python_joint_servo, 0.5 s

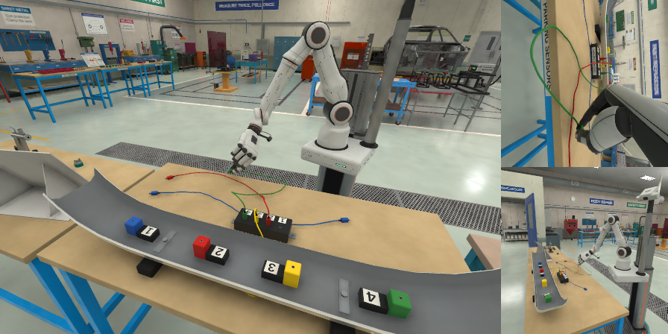R joints 49 21 133 85 51 143, 510 -283 50, 52 -43 -74, 62 78 -1, 0, tips 21 52 176, 23 82 178, 10 63 90, -14 59 80, -31 59 73. Torso joints 564. Base. Camera 1200 372 580, -68 -55 -48, -63 77 2
arm.servo_j([0.862, 0.358, 2.324, 1.491, 0.889, 2.492])
arm.gripper.move(0.000)
arm.move_thumb(0.021, 0.052, 0.176)
arm.move_index(0.023, 0.082, 0.178)
arm.move_middle(0.010, 0.063, 0.090)
arm.move_ring(-0.014, 0.059, 0.080)
arm.move_little(-0.031, 0.059, 0.073)
torso.move(0.564)
base.move(0.000, 0.000, 0.000)

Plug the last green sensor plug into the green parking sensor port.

arm.servo_j([0.775, 0.170, 2.332, 1.226, 0.956, 2.514])
arm.move_thumb(0.023, 0.070, 0.170)
arm.move_index(0.026, 0.065, 0.172)
arm.move_middle(0.010, 0.063, 0.089)
arm.move_ring(-0.014, 0.060, 0.079)
arm.move_little(-0.031, 0.060, 0.072)
